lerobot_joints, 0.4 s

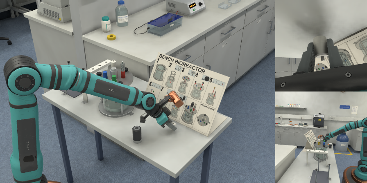R joints 6 3 121 -24 20 33, 751 -105 32, 60 -20 -78, 32 95 0, 23. Camera -20 -1125 1072, 41 73 -55, 86 -51 -3
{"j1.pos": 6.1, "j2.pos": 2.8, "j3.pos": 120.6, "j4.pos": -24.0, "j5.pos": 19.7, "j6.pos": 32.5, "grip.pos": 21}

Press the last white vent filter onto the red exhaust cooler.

{"j1.pos": 0.0, "j2.pos": -2.7, "j3.pos": 117.5, "j4.pos": -23.4, "j5.pos": 29.4, "j6.pos": 34.7, "grip.pos": 0}
